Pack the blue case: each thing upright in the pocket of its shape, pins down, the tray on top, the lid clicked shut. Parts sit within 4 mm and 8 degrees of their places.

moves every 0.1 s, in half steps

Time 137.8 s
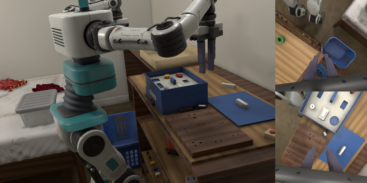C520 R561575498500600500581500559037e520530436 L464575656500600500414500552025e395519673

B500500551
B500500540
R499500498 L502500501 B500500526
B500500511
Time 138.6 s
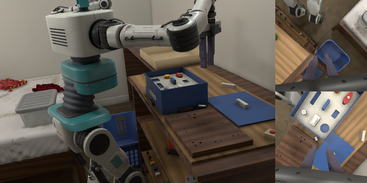C520 R565575512500600500575500566037e532530448 L452575659500600500410500543025e378518668

R495500509500498500507
R486500523500496500522
R468500550500490500500
R453500577500482500525
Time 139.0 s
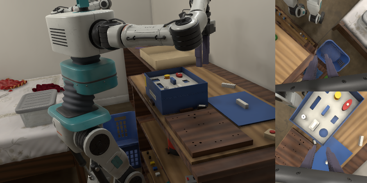C520 R560575520500600500571500570047e535530451 L452575659500600500409500543025e378518668

R443500593500478500500
R438500599500478500500
R437500603500478500500
R437500603501478503500e540490594
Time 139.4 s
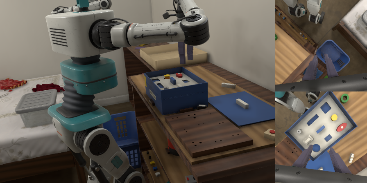C520 R547575542501600499558500581062e545530468 L452575659500600500409500543025e378518668

R435500603501478503500e533482596
R435500603502478501500e524472601
R438502601502478501500e517476605
R438502601502478501500
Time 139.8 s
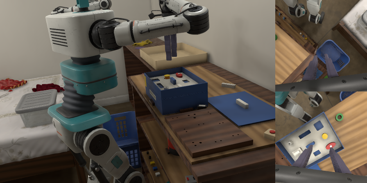C520 R533575564500600499544501590062e551525490 L452575659500600500409500543025e378518668

R435506603502478501500
R435518603502478501500
R438542601502478501500
R440564600502478501500
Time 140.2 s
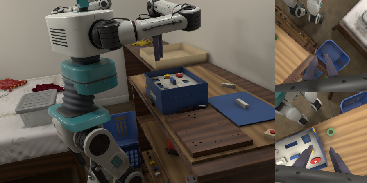C520 R519581586500600499528501596062e549526516 L452575659500600500409500542025e378518668

R446578591502480501500
R453586577503482499500
R471588547
R488586521504496501500
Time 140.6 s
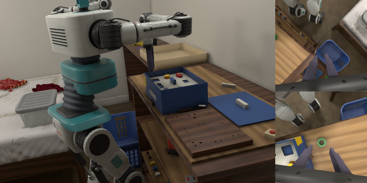C520 R510597599501600498518501598062e543534533 L452575660500600500409500543025e378518668

R500582506
R502574501
R503550499
R503526499
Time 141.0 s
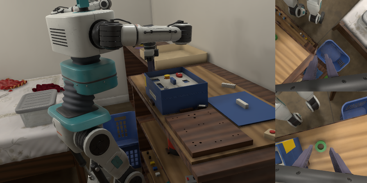C520 R510613600500600500518500598062e543542533 L452575659500600500409500543025e378518668

R500510500
R500504500
R500500500
hold
hold
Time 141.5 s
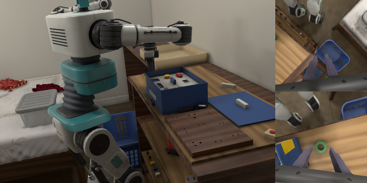C520 R510614600500600500518500598062e543543532 L452575659500600500409500542025e378518668

R501504498
R501512498
R501522498
R500530500
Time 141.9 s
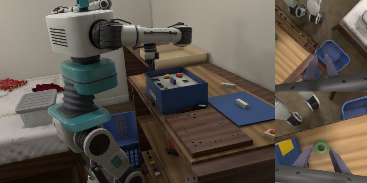C520 R510617600500600500518500598062e543544532 L452575659500600500409500542025e378518668

R498526499
R500516500500498500460
R500506500501500498460
R500502500500500500460
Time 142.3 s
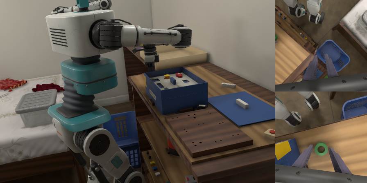C520 R510620600500600500517500598062e543546532 L452575659500600500409500543025e378518668

R500500500500500500500
R500500500500500500460
R500500500500500500490
R500498500500500500490
R500488500500500500490
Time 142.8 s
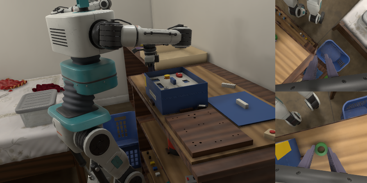C520 R510620600500600500517500599045e543546532 L452575659500600500409500543025e378518668

R500470500
R500436500
R500402500
R504384493
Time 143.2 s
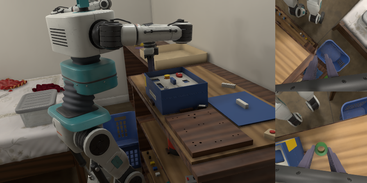C520 R510607600500600501517499599045e544539532 L452575659500600500409500543025e378518668

R511384480
R529406453
R547434423e527460422
R559466402e529480396
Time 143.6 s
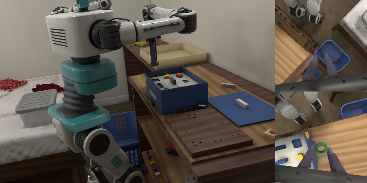C520 R516586590500600501517499599045e548529522 L452575659500600500409500542025e378519668

R564490393
R567500390
R567502390
R565502389
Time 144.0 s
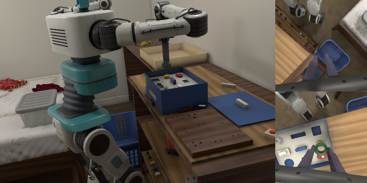C520 R530584567500600501517499599045e551529495 L452575659500600500409500543025e378519668

R565502389
R567502390
R567504392e462498390
R563512397
